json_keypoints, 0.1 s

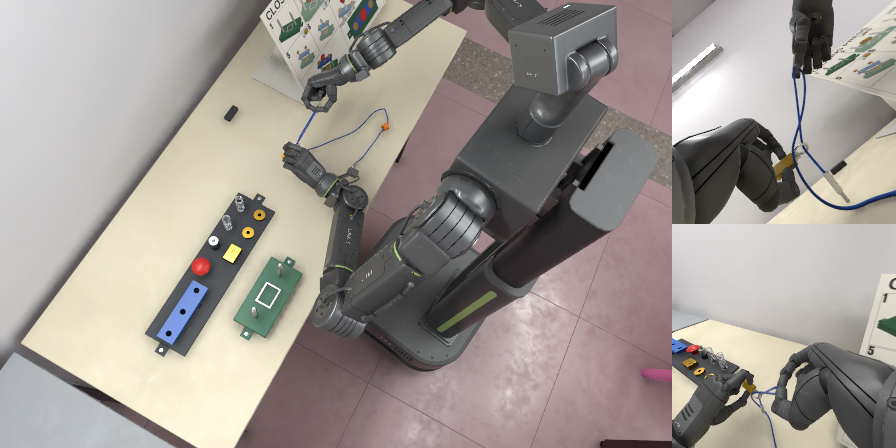R 474 60 147, -22 63 -75, 94 33 0, 0, tips 15 33 91, 18 42 92, 6 38 53, -8 36 47, -18 35 43. L 484 155 67, 88 3 -47, -47 -2 -88, 5, tips 15 -26 90, 15 -50 92, 6 -38 53, -8 -36 47, -18 -35 43. Base. Camera 80 643 1292, 15 -32 -94, -79 -60 8
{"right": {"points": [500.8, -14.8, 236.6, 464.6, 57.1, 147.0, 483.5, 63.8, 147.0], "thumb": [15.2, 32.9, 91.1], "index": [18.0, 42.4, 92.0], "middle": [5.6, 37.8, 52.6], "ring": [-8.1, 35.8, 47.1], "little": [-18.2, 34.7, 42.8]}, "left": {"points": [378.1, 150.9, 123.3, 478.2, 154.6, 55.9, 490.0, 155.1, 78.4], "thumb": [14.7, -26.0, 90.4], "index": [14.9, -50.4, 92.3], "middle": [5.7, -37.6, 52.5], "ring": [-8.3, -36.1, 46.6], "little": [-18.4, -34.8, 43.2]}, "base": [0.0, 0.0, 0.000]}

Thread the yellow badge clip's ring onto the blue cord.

{"right": {"points": [500.8, -14.7, 236.7, 464.5, 57.1, 147.1, 483.5, 63.8, 147.1], "thumb": [15.3, 40.7, 86.0], "index": [16.9, 35.0, 86.8], "middle": [5.6, 37.8, 52.5], "ring": [-8.2, 35.2, 47.6], "little": [-17.9, 34.7, 42.7]}, "left": {"points": [378.1, 150.8, 123.2, 479.4, 154.6, 58.2, 488.7, 155.0, 75.9], "thumb": [14.9, -30.8, 88.4], "index": [16.2, -45.2, 89.9], "middle": [5.7, -37.7, 52.4], "ring": [-8.4, -35.8, 46.6], "little": [-17.9, -34.4, 43.6]}}
